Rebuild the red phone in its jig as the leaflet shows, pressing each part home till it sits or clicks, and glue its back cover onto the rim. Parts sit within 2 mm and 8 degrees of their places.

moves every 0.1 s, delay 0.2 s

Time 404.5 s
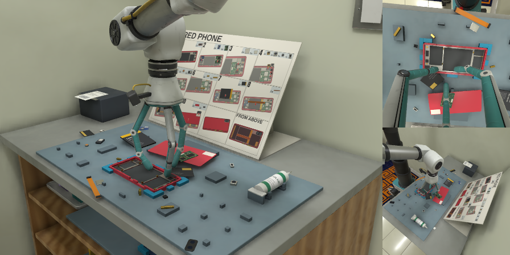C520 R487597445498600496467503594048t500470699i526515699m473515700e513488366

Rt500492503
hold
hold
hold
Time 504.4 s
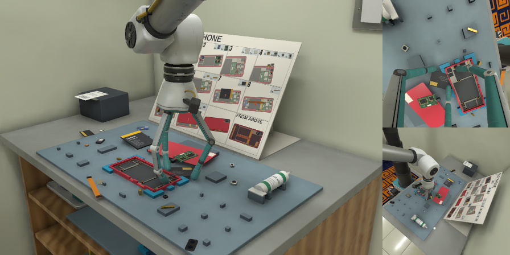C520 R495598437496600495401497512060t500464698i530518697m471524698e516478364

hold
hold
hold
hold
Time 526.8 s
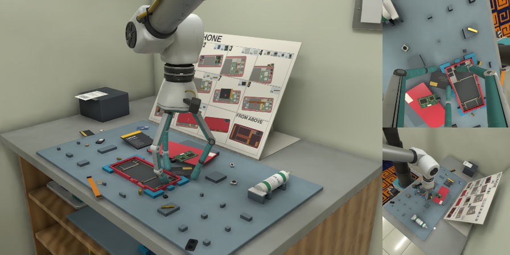C520 R495598437496600495401497511060t500464698i531518697m471524698e516478364

hold
hold
hold
hold
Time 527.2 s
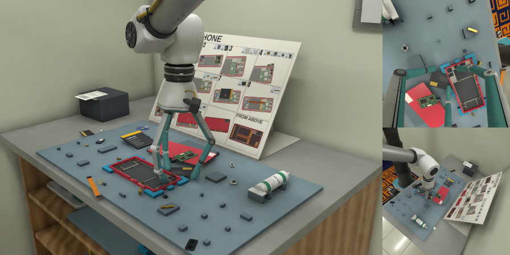C520 R495598437496600495401497511060t500464698i531518697m471524698e516478364

hold
hold
hold
hold
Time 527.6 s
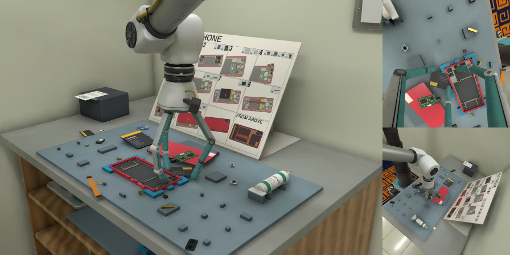C520 R495598437496600495401497511060t500464698i531518697m471524698e516478364

hold
hold
hold
hold
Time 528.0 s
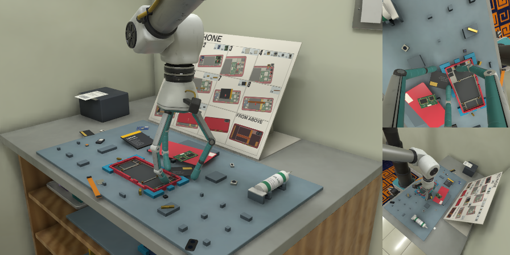C520 R495598437496600495401497511060t500464698i531518697m471524698e516478364

hold
hold
hold
hold
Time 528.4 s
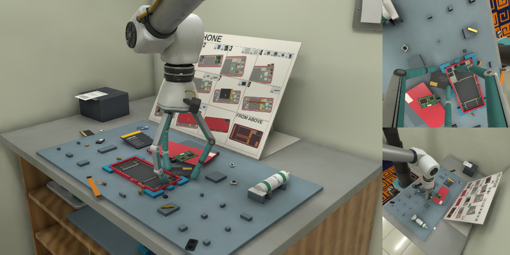C520 R495598437496600495401497511060t500464698i531518697m471524698e516478364

hold
hold
hold
hold
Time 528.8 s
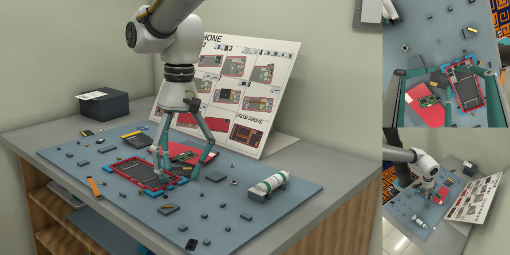C520 R495598437496600495401497511060t500464698i531518697m471524698e516478364

hold
hold
hold
hold
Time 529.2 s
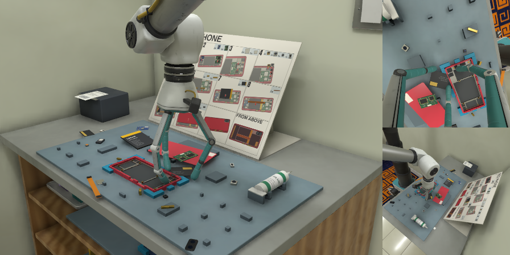C520 R495598437496600495401497511060t500464698i531518697m471524698e516478364

hold
hold
hold
hold
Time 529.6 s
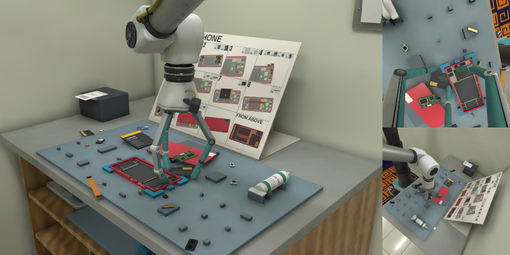C520 R495598437496600495401497511060t500464698i531518697m471524698e516478364

hold
hold
hold
hold
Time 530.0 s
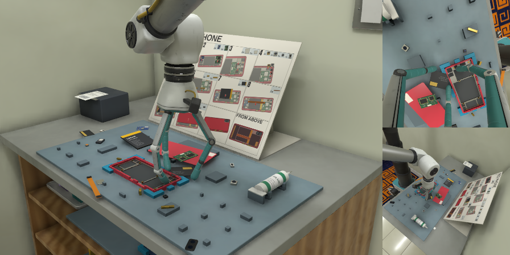C520 R495598437496600495401497511060t500464698i531518697m471524698e516478364

hold
hold
hold
hold
